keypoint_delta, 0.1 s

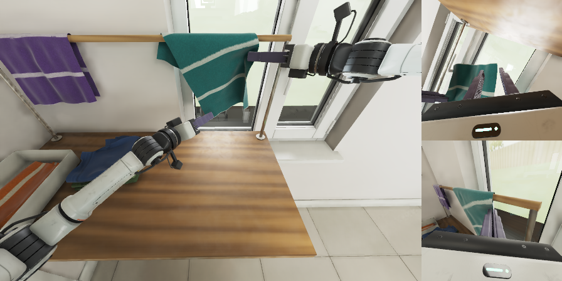R 127 133 522, -70 15 70, 72 23 66, 2. L -23 339 502, 54 16 82, -73 58 37, 44. Base. Head 0 42. Camera 468, 0 67 74, 100 0 0

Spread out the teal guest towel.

R500500500502500503496498497 L503503501499499500499498500 B500500500 E499500
